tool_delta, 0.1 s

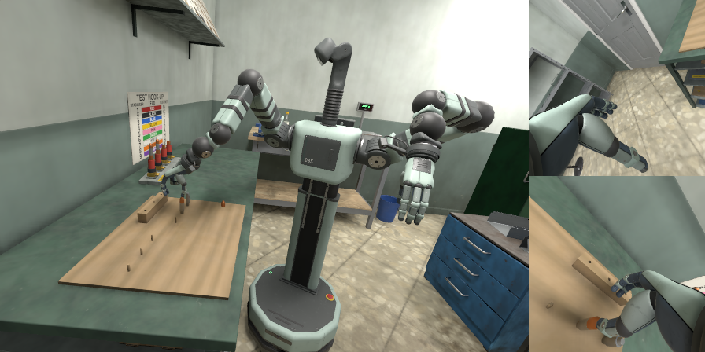R -275 371 758, 0 100 -1, -98 1 18, 47, tips 11 9 104, 20 68 105, 5 69 105, -8 34 55. L 338 213 479, 0 100 0, 41 0 91, 81, tips 13 10 103, 18 -89 104, 3 -89 105, -11 -90 102. Base. Camera 455, 4 34 94, 99 -11 0

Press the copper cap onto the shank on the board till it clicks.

R499500508499499500498t503502501i500500500m500500500r500500500 L502498500500500500500 B500500500
